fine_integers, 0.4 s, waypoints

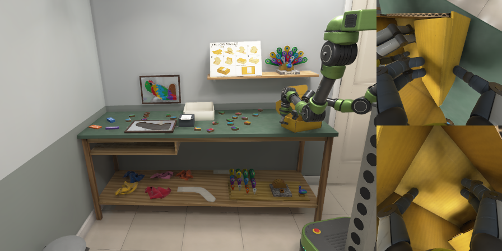R 611 -30 19, 0 2 -100, -80 60 1, 84, tips 0 -51 146, 12 50 147, -12 50 146. L 596 101 54, 13 -51 -85, -6 85 -52, 47, tips 0 33 129, 12 -33 131, -12 -31 131. Base. Camera -1051 1170 703, 93 -17 -33, -20 -98 -4
61074,-2958,1912,-13904,28023,275,8385,0,-5101,14558,1151,4987,14671,-1151,5000,14643,59566,10068,5436,-1341,29189,-8155,4744,0,3260,12946,1151,-3296,13077,-1152,-3092,13054,0,0,0

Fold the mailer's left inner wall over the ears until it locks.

60658,-2933,418,-13914,28116,551,8522,0,-4895,14645,1151,5692,14674,-1152,5039,14641,59642,10590,2420,-1611,29491,-8144,3862,0,2773,12818,1152,-2804,12984,-1151,-2792,13016,-9,-3,0
